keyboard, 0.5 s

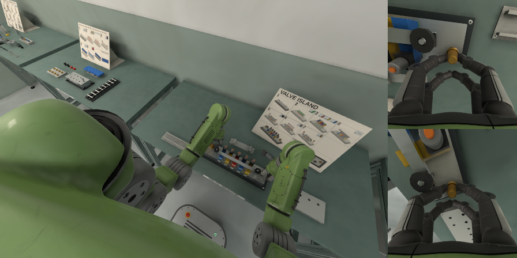R 371 723 226, -1 100 2, 76 -1 65, 12, tips 17 -14 146, 18 14 145, -18 5 143, -18 -6 143. L 115 723 411, 1 100 0, -90 1 44, 13, tips 20 14 146, 18 -15 145, -18 -5 143, -18 5 143. Base. Camera 784, 0 82 57, 100 0 0

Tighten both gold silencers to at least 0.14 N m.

R> r8 s1 z13 thumb 0 -14 2 index 0 17 3 middle 0 16 5 ring 0 -17 5 L> r8 s1 z17 thumb 0 22 6 index 0 -28 8 middle 0 -26 8 ring 0 26 8
